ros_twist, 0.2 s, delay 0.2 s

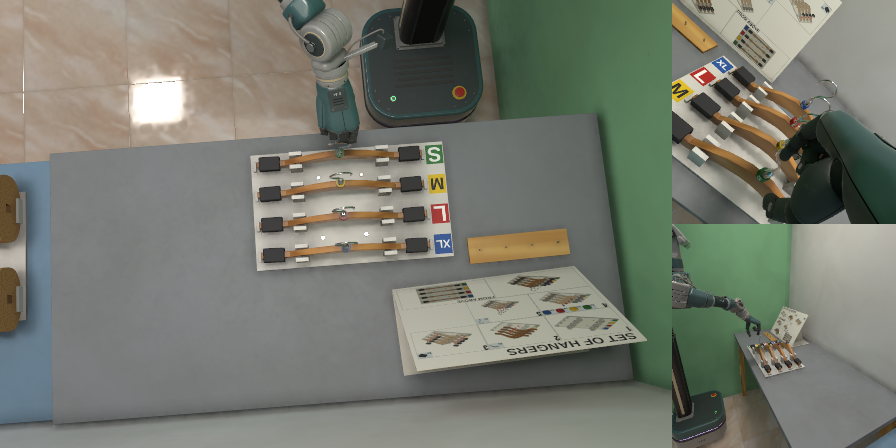R 431 -309 978, 1 -1 -100, 99 13 0, 24, tips 14 19 124, 16 73 125, 6 43 74, -10 41 66, -22 39 60. Base. Camera 782 -352 2119, -13 1 -99, 9 100 -1

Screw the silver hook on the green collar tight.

twist: {linear: {x: 0.022, y: -0.030, z: 0.002}, angular: {x: 0.00, y: 0.02, z: 0.73}}
gripper: {position: 0.024}
thumb: {thumb_x: 0.000, thumb_y: 0.000, thumb_z: 0.000}
index: {index_x: 0.000, index_y: 0.000, index_z: 0.000}
middle: {middle_x: 0.000, middle_y: 0.000, middle_z: 0.000}
ring: {ring_x: 0.000, ring_y: 0.000, ring_z: 0.000}
little: {little_x: 0.000, little_y: 0.000, little_z: 0.000}
cmd_vel: {linear: {x: 0.000, y: 0.000}, angular: {z: 0.00}}
